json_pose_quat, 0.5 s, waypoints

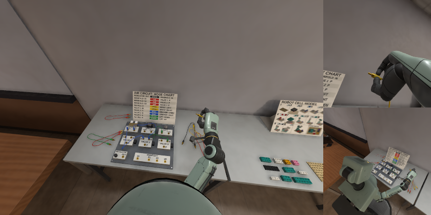R 603 -221 353, 82 11 -56, 56 -35 75, 0, tips 23 42 128, 25 67 131, 8 54 76, -14 52 67. Base. Head 3 44. Camera 112 4 889, 72 4 -70, 5 -100 0
{"arm": {"position": [0.603, -0.221, 0.353], "rotation": [0.223, 0.711, 0.524, 0.412], "gripper": 0.000, "thumb": [0.023, 0.042, 0.128], "index": [0.025, 0.067, 0.131], "middle": [0.008, 0.054, 0.076], "ring": [-0.014, 0.052, 0.067]}, "base": [0.000, 0.000, 0.000], "head": [0.053, 0.769]}

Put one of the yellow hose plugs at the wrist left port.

{"arm": {"position": [0.538, -0.276, 0.536], "rotation": [0.439, 0.596, 0.401, 0.540], "thumb": [0.026, 0.062, 0.117], "index": [0.029, 0.049, 0.120], "middle": [0.008, 0.054, 0.075], "ring": [-0.014, 0.051, 0.067]}, "base": [0.000, 0.000, 0.001]}
